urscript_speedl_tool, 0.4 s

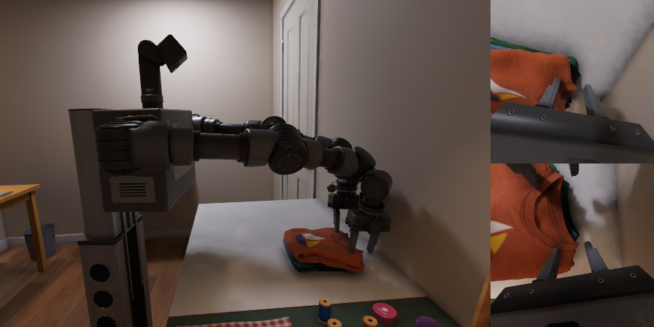R 341 407 758, -9 98 16, 99 8 7, 47. L 333 400 878, -7 98 -17, 99 8 7, 45. Base. Camera 468, 0 18 98, 100 2 0

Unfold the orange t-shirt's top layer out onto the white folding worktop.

speedl(in_tool([-0.002, -0.001, 0.007, 0.00, 0.00, 0.00]), a=5) # right
rq_move(146) # right
speedl(in_tool([-0.001, 0.001, 0.009, 0.00, 0.00, 0.00]), a=5) # left
rq_move(152) # left
set_base([0.000, 0.000, 0.000])
